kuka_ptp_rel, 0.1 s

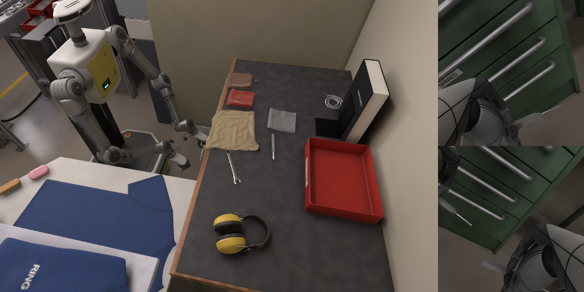R joints 14 16 -66 67 -22 -52 96, 498 -96 368, 0 3 -100, 98 -19 0, 0, tips 17 37 122, 20 60 123, 7 48 69, -11 46 62. L joints 29 15 -78 49 -11 -35 96, 589 99 359, 0 -2 -100, -100 0 0, 0, tips 18 -40 123, 19 -61 124, 7 -48 69, -11 -47 60. Torso joints 602. Base. Camera 924 -1001 1820, -12 61 -78, 98 18 -1

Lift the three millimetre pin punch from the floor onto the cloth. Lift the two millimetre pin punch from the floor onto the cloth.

L: PTP_REL {A1 0.02, A2 0.07, A3 0.04, A4 0.18, A5 0.11, A6 -0.10, A7 -0.13}
SET_torso({t1 1.9})
